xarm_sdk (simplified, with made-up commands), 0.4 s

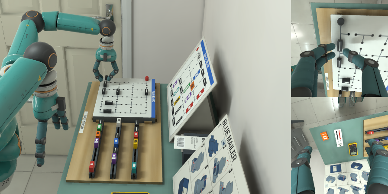R 372 -146 305, 0 0 -100, 0 100 0, 126, tips 0 -75 146, 12 74 147, -12 74 147. L 314 601 84, -7 -1 -100, 99 13 -7, 17, tips 0 16 144, 12 -18 146, -12 -17 146. Base. Camera 730 -906 931, -13 84 -52, 99 16 2
right.set_servo_cartesian([372.1, -145.7, 304.8, 180.0, 0.0, 180.0])
right.set_gripper_position(850)
right.move_thumb(0.0, -74.9, 145.6)
right.move_index(11.5, 73.7, 146.7)
right.move_middle(-11.5, 73.6, 146.7)
left.set_servo_cartesian([314.2, 601.0, 84.4, -175.9, 0.2, 97.4])
left.set_gripper_position(111)
left.move_thumb(0.0, 16.2, 143.9)
left.move_index(11.5, -17.7, 145.8)
left.move_middle(-11.5, -17.2, 146.1)
base.move(0.0, 0.0, 0.0)

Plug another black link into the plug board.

right.set_servo_cartesian([372.5, -145.7, 304.4, 180.0, 0.0, 180.0])
left.set_servo_cartesian([336.5, 543.3, 90.2, -176.7, 0.0, 97.4])
left.set_gripper_position(300)
left.move_thumb(0.0, 30.8, 145.0)
left.move_index(11.5, -30.6, 146.8)
left.move_middle(-11.5, -30.4, 146.1)
base.move(-0.1, -0.2, 0.0)
